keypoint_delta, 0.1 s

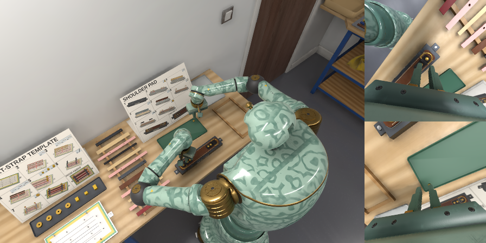R 53 1206 828, 1 100 -1, -92 1 -38, 18. L -21 1178 546, 1 100 -1, -93 1 38, 18. Base. Camera 1277, -2 84 55, 100 3 0

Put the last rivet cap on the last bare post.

R486521506493500507499499496 L500500500 B500500500
